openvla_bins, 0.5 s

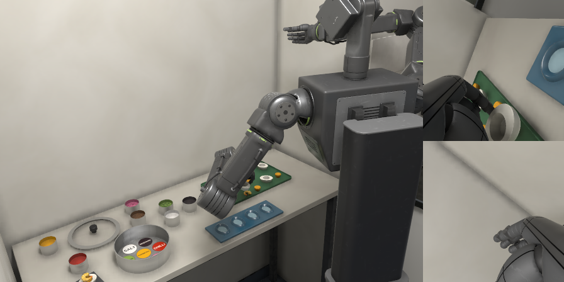R 285 -409 1424, -94 -7 33, 34 -15 93, 81, tips 13 -10 103, 18 89 104, 3 90 105, -11 90 102, -24 88 86. L 130 173 1529, -10 72 69, -91 22 -36, 23, tips 13 -15 104, 13 -63 105, 5 -37 57, -8 -35 50, -18 -33 46. Base. Camera 871, -6 -91 -40

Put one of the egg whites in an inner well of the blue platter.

128 128 128 128 128 128 255 128 128 128 128 128 128 128 128 128 128 128 128 128 128 128 109 167 58 128 110 119 25 128 128 128 128 128 128 128 128 128 128 128 128 128 128 128 128 128 128
